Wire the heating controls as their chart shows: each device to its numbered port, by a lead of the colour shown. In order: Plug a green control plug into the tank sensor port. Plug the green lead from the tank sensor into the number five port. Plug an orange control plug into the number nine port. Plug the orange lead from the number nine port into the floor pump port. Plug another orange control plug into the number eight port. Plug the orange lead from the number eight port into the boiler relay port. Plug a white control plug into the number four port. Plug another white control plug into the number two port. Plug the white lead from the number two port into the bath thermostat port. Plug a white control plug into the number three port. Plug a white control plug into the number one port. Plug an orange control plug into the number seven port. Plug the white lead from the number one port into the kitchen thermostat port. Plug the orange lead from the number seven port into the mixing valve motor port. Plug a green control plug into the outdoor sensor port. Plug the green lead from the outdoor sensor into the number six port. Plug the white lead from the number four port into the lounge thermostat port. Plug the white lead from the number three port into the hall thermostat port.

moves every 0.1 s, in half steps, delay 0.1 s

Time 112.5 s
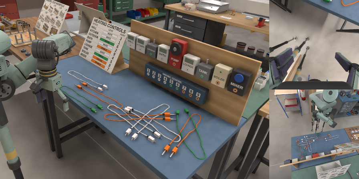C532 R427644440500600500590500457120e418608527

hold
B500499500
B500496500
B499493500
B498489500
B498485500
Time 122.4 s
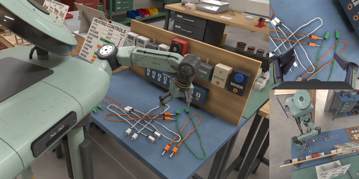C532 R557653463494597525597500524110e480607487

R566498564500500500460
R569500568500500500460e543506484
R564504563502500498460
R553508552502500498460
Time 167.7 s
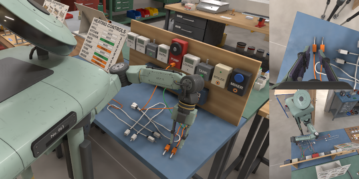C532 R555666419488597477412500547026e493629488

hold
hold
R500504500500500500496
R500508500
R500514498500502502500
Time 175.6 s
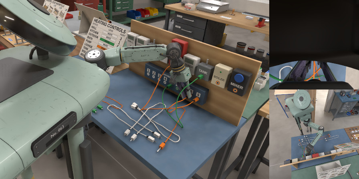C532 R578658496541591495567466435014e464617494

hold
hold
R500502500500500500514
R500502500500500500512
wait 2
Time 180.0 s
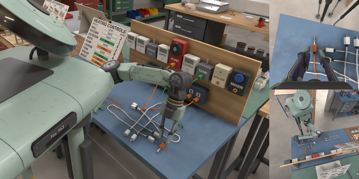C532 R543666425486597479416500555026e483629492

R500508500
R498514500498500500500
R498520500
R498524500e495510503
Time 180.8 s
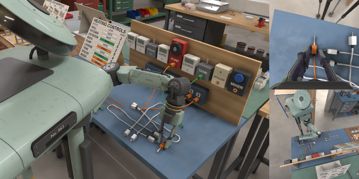C532 R543673425486596478416500555026e482632493

R500502500
hold
R500502500500500502474
hold
hold
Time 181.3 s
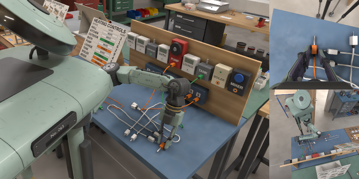C532 R543673425486596478416500555026e482633493

R500502500500500500500
hold
hold
hold
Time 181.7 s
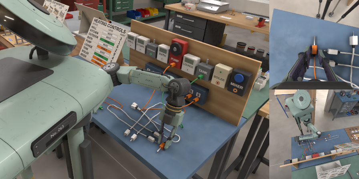C532 R543673425486596478416500555021e482633493

hold
hold
hold
hold
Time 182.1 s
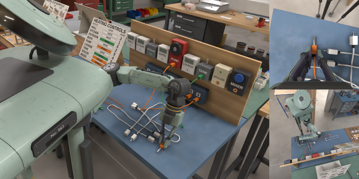C532 R543673425486596478416500555014e482633493

hold
hold
hold
R502490500
R506474503500498500500
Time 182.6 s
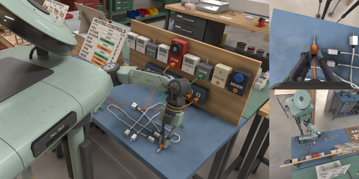C532 R543673425485596478416500555014e482633493

R512446504500488500500
R519424507500474500500e497454494
R525420510500452500500e487442492
R528430514500436500500e477444495
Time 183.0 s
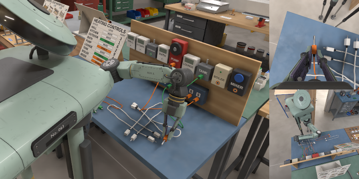C532 R546661427489596476410500543014e482627492

R532442519500428500500e473448494
R535452521500428500500e475450492
R537456521500428498500e475450490
R535456521500428498500e487468492
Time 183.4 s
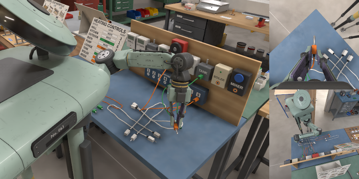C532 R553649431502596474400499492014e477615490

R537456523500426500500e495478493
R537458523502428500500e505484493
R537460523502430500500e509486491
R537458523502428500500e518492490
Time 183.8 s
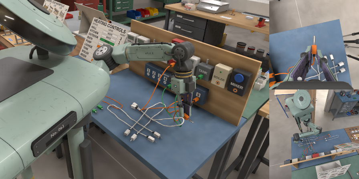C532 R561639436515597479419500442014e476610489

R539458526500426500500e518484486
R541458528500426498500e523482483
R542462532502426500500e523478481
R541466536502428500500e531486480
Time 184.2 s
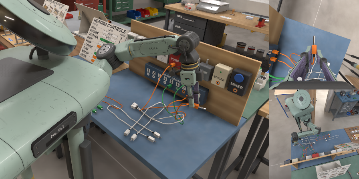C532 R569630441523597489460500408014e480607486

R543472540500426500500
R543478542500428498500
R540482544502428500500e532486476
R538486544502428500500e538492477
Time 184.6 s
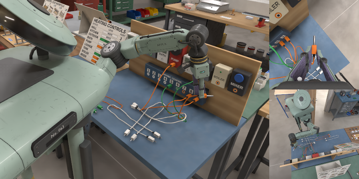C532 R578625450525597503513500401014e486602481

R540490546500428500500e536484471
R540490544500430500500e533478466
R537498541502442500500e533484468
R533506535502460498500
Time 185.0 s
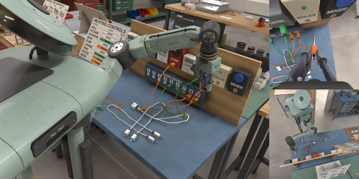C532 R587622460519597514560499420014e494599475

R526510528502480498500
R519512521
R514510512500500500500
R511508510
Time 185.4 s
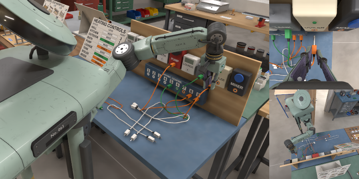C532 R592625465517597518570500429014e499599472

hold
R502502502
hold
hold
hold
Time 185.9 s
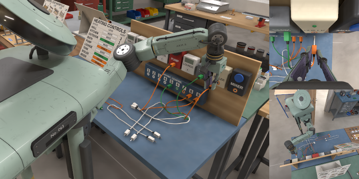C532 R593625466518597517570500429014e500600472

R502498500
R504498503500498500500
R505498505498498502500
R507498509498498502500
R511498510
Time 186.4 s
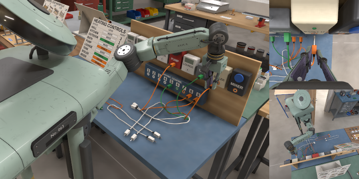C532 R594625467517597516571500429014e501600471

R512500512
R512500512
R514500514
R514500514
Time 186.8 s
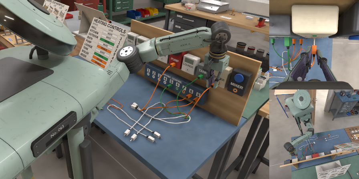C532 R596625470516597516571500430014e503601469

R514500512
R516500514
R516500514
R520502519
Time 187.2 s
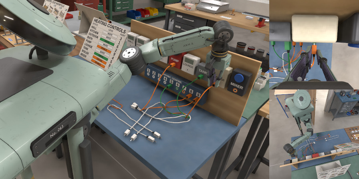C532 R598625472515598516571500430014e506601467

R521502521503500496500
R518502517
R514502514
R509502507
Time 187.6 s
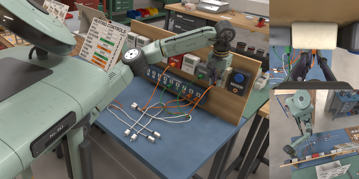C532 R600625473515598516571501430014e509602465

R505502505
R502502502
R498500500e487492506
R498500498
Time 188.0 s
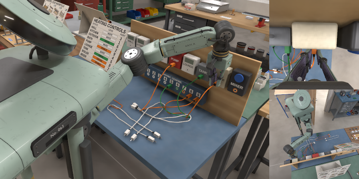C532 R600625473516597517571500430014e508602466

hold
hold
R498500498500500500514
R498500498500500500512
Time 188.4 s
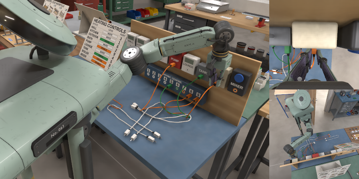C532 R600625473517597517571500430014e507601466

hold
hold
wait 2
R500498500
R498496498
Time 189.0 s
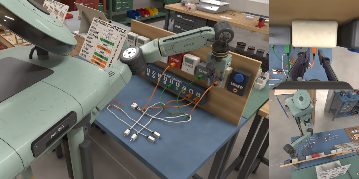C532 R600625473517597517571500430026e507601467

R489486490500502500500
R477470479500504500500
R462466470500518500500
R448472466500542500500
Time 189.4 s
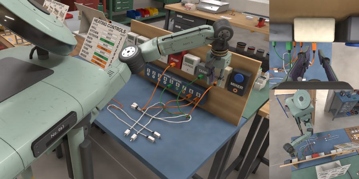C532 R598622471517597517570500429026e505599467

R434490469500560500500e432500551
R423512473500570500500e423516562
R416530476498572502500e422534566
R416538478498574502500e427548562
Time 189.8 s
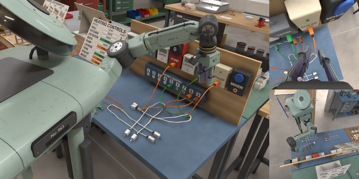C532 R584619464523597510538501408026e491599477

R414538478498574502500e431556557
R414538480498574502500e443560549
R414538480498576502500e442558542
R416540480500574502500e435540531
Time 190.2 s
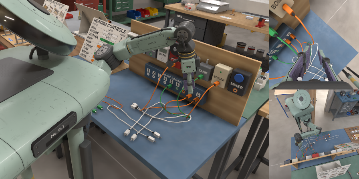C532 R566627459525597497485501401026e476610489

R412540478500574502500e426526524
R412538478498574502500e433526519
R414538478498574502500e435526515
R416538480498574502500e434512507
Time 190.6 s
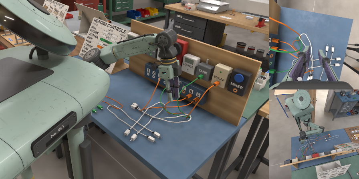C532 R548635454520597485436501423026e461617495

R414538480498576502500e435508503
R412536480498574502500e437508501
R412538480500574502500e443510500
R412540480500574502500e448512499
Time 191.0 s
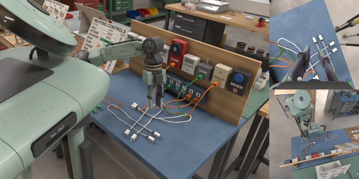C532 R530643450509597476406501466026e447620496

R416542480498574502500e452510495
R422544483497574504500e456504494
R435546485498570502500e470508496
R457548490500560502500e484502498
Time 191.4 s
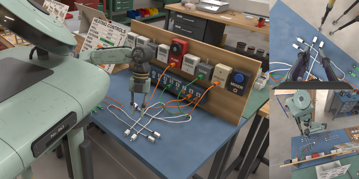C532 R512652446496597475402501520026e436622495

R478546495500542502500e492498499
R492542499500522502500e494504501
R498534500
R500524500
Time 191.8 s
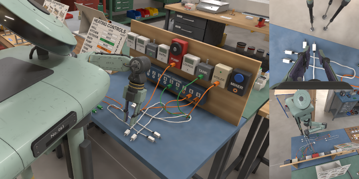C532 R506662444487597478413500550026e434623495

R502516500
hold
R500504500
hold
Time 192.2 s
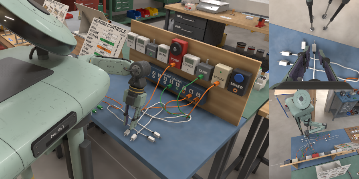C532 R506666444487597478413500550026e434625495

hold
hold
R500502500
R500506500
R498514498
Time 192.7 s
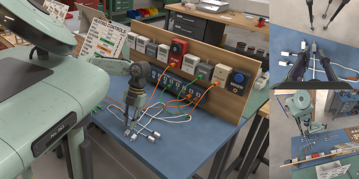C532 R506666444487597478413500550026e434625495

R498520498
R498524500
R498524500e492508501
R500520500
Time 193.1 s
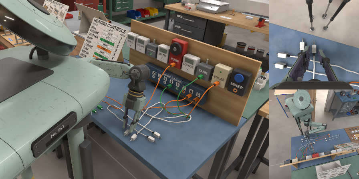C532 R505671444487597477413500550026e433628496

R500514500
hold
R500502500
R500502500500498500474
hold
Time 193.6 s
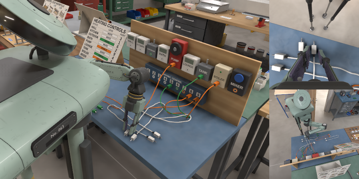C532 R505673444487597478413500550026e433629496

hold
R500502500500500500500
hold
hold
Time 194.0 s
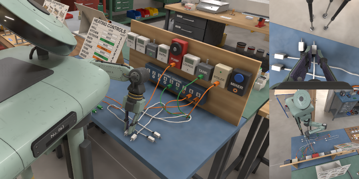C532 R505673444487597477413500549015e433629496

hold
hold
hold
hold
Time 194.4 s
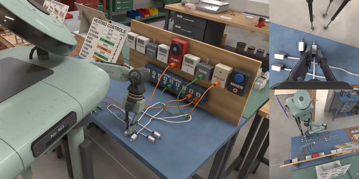C532 R505673444487597477413500549014e433629496

R502488502
R501472506500498500500
R504444517500490502500e495468493
R506422527502478502500e488450486
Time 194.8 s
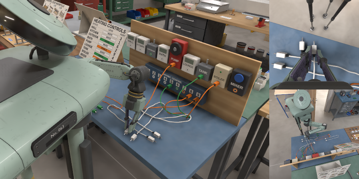C532 R506670444488597477413500549014e433628495

R509422538501456504500e476446481
R509442548501438508500e469450477
R512464558501430510500e467456477
R515478567501428510500e469464477
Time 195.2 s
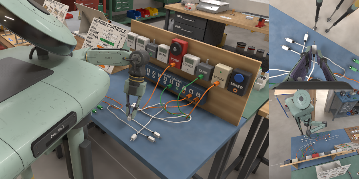C532 R507655452491596475402497521014e428617492

R515488569501428508500e473470478
R515490569501428508500e476472481
R515490569499428508500e483492492
R515490569497430506500e488506498
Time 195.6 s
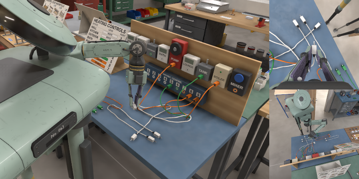C532 R510652467499596472406489468014e422610487

R514492571495430505500
R516492571495430505500e494504499
R519492569495430505500e499510504
R522496572493428505500
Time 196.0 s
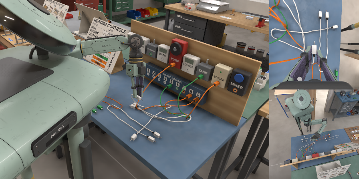C532 R514650482510595470435483426014e420611487

R528498571494428503500e506504503
R535502569494430503500e511510508
R539506564494430501500
R544508561494430499500e511508508
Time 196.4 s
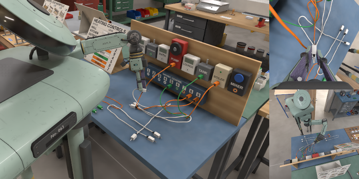C532 R519649497522594473483476404014e422613488

R544508559492428497500e511516510
R544510559492428497500
R546514561492428497500
R547514555495432495500e514482498
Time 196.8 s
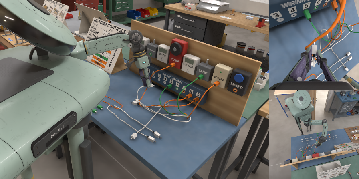C532 R529651510534592482533470411014e425615490

R546518545497446495500
R542518534499464496500
R535518521500482498500
R529518512
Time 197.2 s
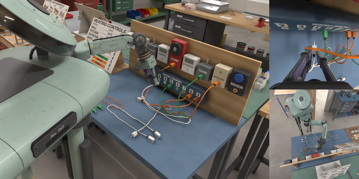C532 R538655520541591493564466431014e430613491

R521512509
R513510506
R508506503
hold
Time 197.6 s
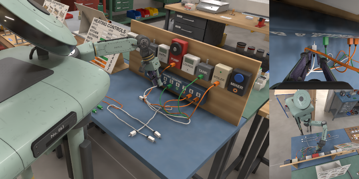C532 R543658522542591495566466433014e434614492

hold
hold
R504500503
R505502505500498500500
R509502509
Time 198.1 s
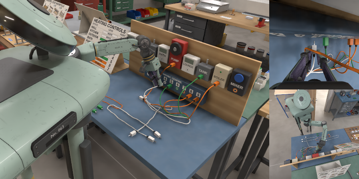C532 R544658523542591495565466433014e435614492

R510502512500498500500
R511502510
R511500510
R514500512e516498502
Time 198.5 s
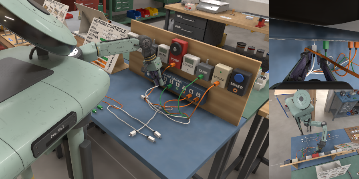C532 R546658525542591495566466433014e437615493

R518502517e518498502
R518504515e518502502
R518504515e518504502
R516504514
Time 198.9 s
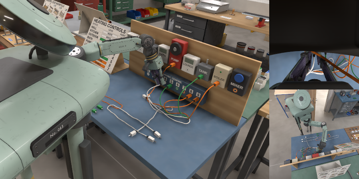C532 R547658527541591495567466434014e440614493

R513504510
R511504508
R509504505
R506504503
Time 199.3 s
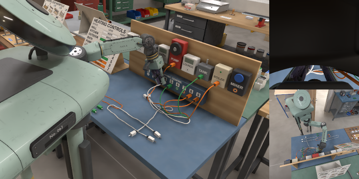C532 R548658527541591495567466434014e442614493

R504504501
R502504500
hold
hold
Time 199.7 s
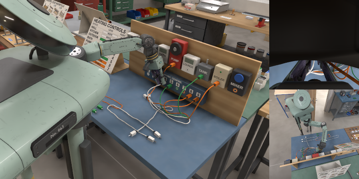C532 R548658527541591496567466434014e441614493

R504504501498500500514
R504504501498500500512
hold
hold
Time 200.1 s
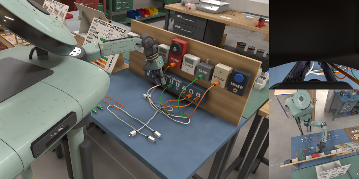C532 R548658527541591495567466434019e441614493

hold
hold
R498500502
R498500502
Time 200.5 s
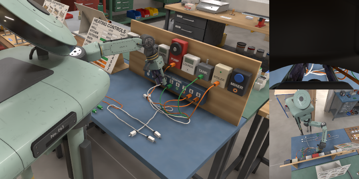C532 R548658527542591495567466434026e441615493

R492492501
R484478498
R475468492502500500500
R467464487505498505500e475490492
